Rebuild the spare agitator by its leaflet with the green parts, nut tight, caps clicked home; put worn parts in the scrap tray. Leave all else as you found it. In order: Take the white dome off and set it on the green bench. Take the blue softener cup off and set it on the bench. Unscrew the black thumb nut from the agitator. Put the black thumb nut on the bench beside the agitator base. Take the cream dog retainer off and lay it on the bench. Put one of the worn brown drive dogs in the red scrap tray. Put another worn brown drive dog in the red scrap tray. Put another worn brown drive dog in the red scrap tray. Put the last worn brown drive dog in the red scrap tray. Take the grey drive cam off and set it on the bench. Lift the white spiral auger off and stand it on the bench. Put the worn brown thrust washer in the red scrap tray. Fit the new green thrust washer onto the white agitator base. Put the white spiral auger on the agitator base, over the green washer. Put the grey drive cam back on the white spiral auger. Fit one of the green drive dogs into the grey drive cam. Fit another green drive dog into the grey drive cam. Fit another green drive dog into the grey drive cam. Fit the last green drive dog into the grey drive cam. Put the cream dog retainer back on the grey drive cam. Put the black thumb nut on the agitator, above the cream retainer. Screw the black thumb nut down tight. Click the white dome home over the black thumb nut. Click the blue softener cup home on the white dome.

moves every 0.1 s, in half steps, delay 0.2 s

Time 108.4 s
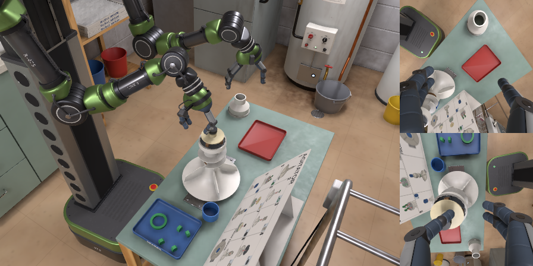C545 R500673435500600500412500548051t500470645i512537647m488538647e406649435 L544671493500600500599500517118t500568645i512433647m488433647e453648523

R517498563501502499500t500490501
R486498562
R461498541500502500500t500504500
R444498513500504500500t500506500
R447498483t500508500
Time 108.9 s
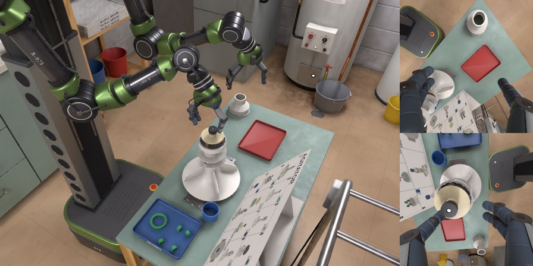C545 R507674441500600500415500552068t500453646i512537647m488538647e411648437 L545672494500600500599500517118t500568645i512433647m488433647e453648523

R461500454500506500500t500509500
R486502440500508500500t500505500
R517502447500508500500
R538502468501508501500t500496500
R553502492t500493500
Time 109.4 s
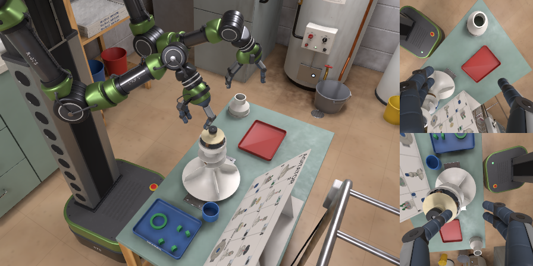C545 R499673441501600500415501553055t500465645i512537647m488538647e405650436 L544671494500600500599500517118t500568645i512433647m488433647e453648523

R550500519500506500500t500489501
R540498544500504500500t500488501
R518498562500502500500t500493501
R487498560500502500500
R463498542500504500500t500503500
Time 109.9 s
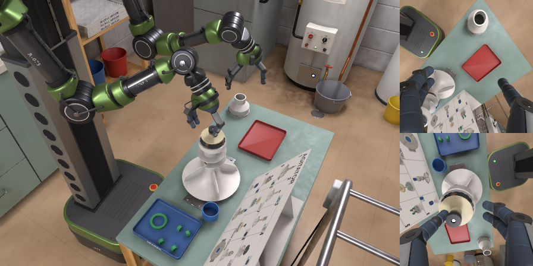C545 R507674436500600500419500558064t500456645i512537647m488538647e412648437 L544671492500600500599500517118t500568645i512433647m488433647e453648523

R446498515500504500500t500506500
R447498483500506500500t500508500
R458500457t500508500
R474502448499508501500t500504500
R489502461t500499500
